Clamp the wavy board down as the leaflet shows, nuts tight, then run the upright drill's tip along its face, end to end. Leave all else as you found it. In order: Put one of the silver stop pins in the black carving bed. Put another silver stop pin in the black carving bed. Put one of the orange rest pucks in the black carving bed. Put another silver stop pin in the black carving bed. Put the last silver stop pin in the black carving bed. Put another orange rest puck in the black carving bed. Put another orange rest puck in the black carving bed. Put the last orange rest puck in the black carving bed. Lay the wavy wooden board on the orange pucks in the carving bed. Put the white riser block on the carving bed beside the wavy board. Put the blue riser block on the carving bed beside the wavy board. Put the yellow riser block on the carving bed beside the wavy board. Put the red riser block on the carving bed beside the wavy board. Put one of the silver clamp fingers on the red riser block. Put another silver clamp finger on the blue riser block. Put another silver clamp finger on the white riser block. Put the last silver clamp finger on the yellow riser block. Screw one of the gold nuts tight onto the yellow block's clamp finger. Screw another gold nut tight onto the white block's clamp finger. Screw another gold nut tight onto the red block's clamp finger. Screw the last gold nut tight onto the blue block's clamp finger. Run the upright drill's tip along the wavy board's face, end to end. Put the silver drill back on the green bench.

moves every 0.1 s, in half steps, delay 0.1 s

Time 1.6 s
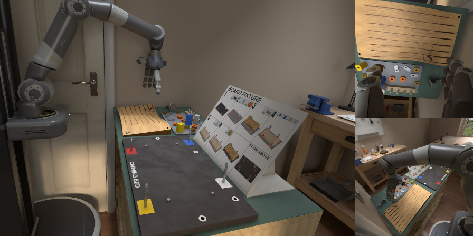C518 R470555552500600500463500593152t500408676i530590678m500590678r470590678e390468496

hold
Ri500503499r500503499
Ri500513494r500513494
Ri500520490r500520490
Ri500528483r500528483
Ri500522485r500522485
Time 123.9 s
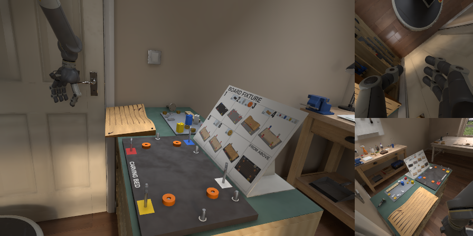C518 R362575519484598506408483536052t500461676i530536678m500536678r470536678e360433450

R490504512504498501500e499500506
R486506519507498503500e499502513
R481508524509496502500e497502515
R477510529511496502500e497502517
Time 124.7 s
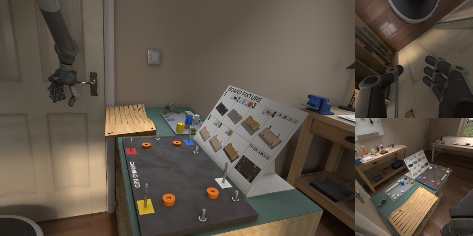C518 R354578529481597517407477530052t500461676i530536678m500536678r470536678e359434456

R467514548518498498500e490504533
R469514547520498496500e488504533
R471514549519498494500e487504535
R473514548519500492500e483504538
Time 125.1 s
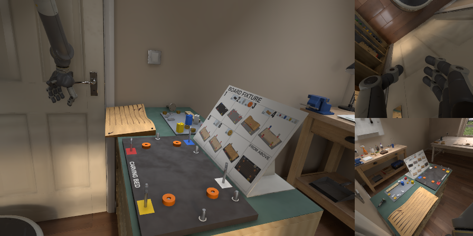C518 R347581540482594528406475525052t500461676i530536678m500536678r470536678e356435463

R479514545518502488500e480504541
R484514542520502486500
R488512539519500484500e476504542
R495512534516502480500e471504545
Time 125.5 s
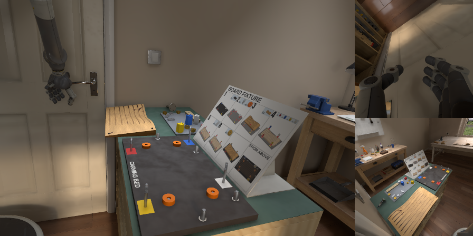C518 R342585550490591541405479522052t500461676i530536678m500536678r470536678e352436472

R502512528513504475500e468504543
R509510523511504473500e468506543
R516508519510504469500e464506544
R524508519507506466500e455506550
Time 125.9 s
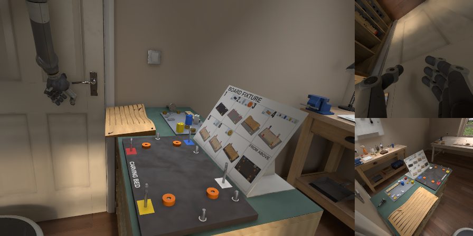C518 R343587556505586551403493521052t500461676i530536678m500536678r470534677e347438481

R528504515505506464500r500504501e447504552
R534500507500506461500r500505501e445504552
R545500491495508458500r500505501e449508549
R560504465491506457500e461512541
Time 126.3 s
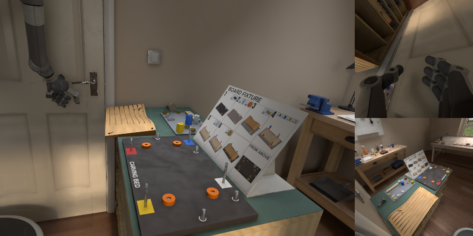C518 R349587557527579555404516523052t500461676i530536678m500536678r470536678e340439489

R575504439487504456500r500499500e476514532
R583500426484502454500e487518527
R578496424480502455500e491518524
R572490426477500456500e492518522
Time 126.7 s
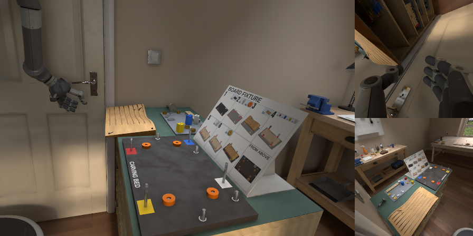C518 R365588546552571548415548522052t500461676i530536678m500536678r470537678e336442495

R567486427477500458500e492518522
R559482431478500462500e492518520
R550480436476500464500e493516518
R545478444477500468500e495516517
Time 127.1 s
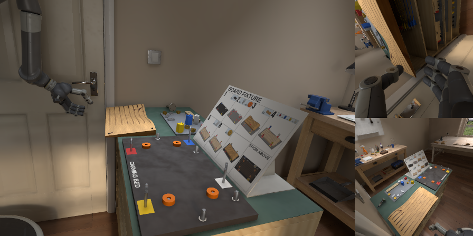C518 R380585530571559538433574510052t500461676i530536678m500536678r470537678e335445499

R538478449480498472500e495514515
R530478457483498475500e495514513
R525480464483500479500e496512511
R521482471486500482500e496510511
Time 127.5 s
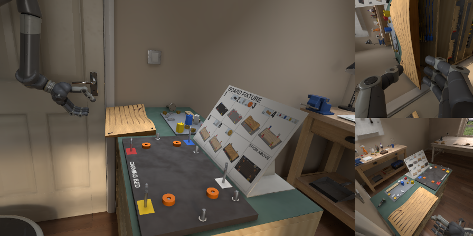C518 R389579519582548531451587496052t500461676i530536678m500536678r470537678e334448502

R514486477489500486500e496510509
R509490484492500489500
hold
R502500498
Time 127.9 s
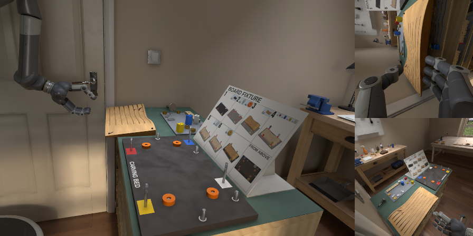C518 R392576514586542528460591489052t500461676i530536678m500536678r470537678e333449503

hold
hold
hold
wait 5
R508522500503500487500
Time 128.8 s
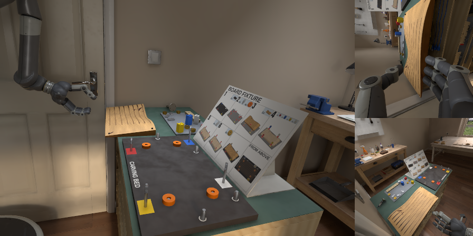C518 R393576514587541527461591488052t500461676i530536678m500536678r470537678e333449503

R517544503507500476500e513608565
R518556507508500472500e517634564
R519556502510500469500
R518554500510500467500
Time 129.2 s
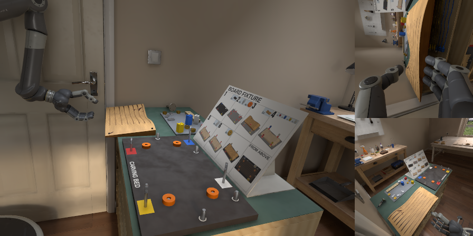C518 R396583514592527529474596492052t500461676i530536678m500536678r470537678e336467513

R522552506509500465500
R526548507510500469500e477630529
R535532509507500482500e505578505
R543516511
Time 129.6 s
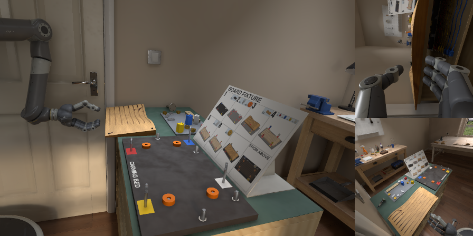C518 R401594515595502530498600499052t500461676i530536678m500536678r470537678e331498523

R545506511
R541502512
R535500511
R531500510
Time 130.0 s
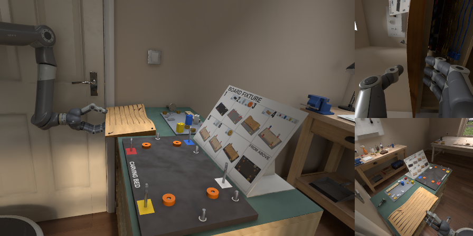C518 R409596518596499530501600500052t500461676i530536678m500536678r470537678e336501521

R528500508
R524498507
R513498503
hold
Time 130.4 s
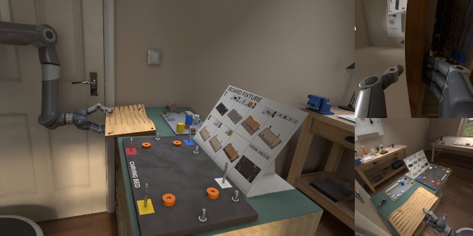C518 R417596520595500530500600500052t500461676i530536678m500536678r470537678e339500520

hold
Rt500505500i500495500m500495500r500495500
hold
Rt500505500m500495500r500495500
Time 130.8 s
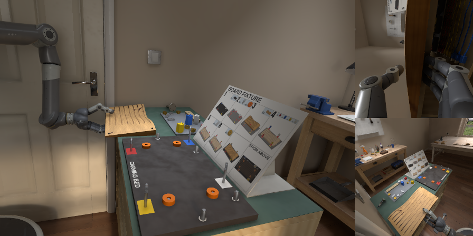C518 R417596520595500530500600500048t500463676i530534678m500534678r470534678e340500519

Rt500505500i500495500m500495500r500495500
Rt500505500i500495500m500495500r500495500
Rt500505500m500495500r500495500
Rt500505500i500495500m500495500r500495500
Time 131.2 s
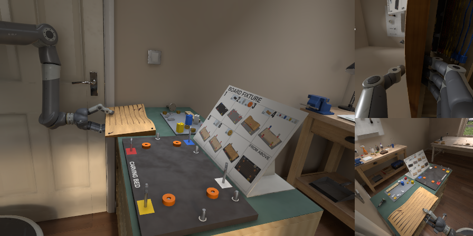C518 R417596520595500530500600500036t500469676i530528678m500528678r470528678e340500519

Rt500505500i500496500m500495500r500495500
Rt500505500i500496500m500495500r500495500
Rt500505500i500501500m500500499r500499500
Rt500501499i500499499m500498499r500498499
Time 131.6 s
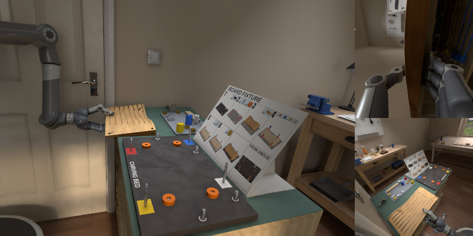C518 R417596520595500530500600500028t500473676i530525678m500525679r470525679e340500519

Rt500512495i500493498m500492497r500492497
Rt500522491i500487496m500485496r500486495
Rt500527488i500484495m500483495r500483494
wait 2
R500482500e504482497
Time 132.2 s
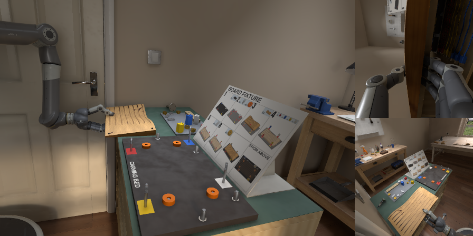C518 R417596520595500530500600500024t500476675i530524677m500523678r470523678e340500519

R502466500e505466495
R502454502m500483494
R504452501
R504448499
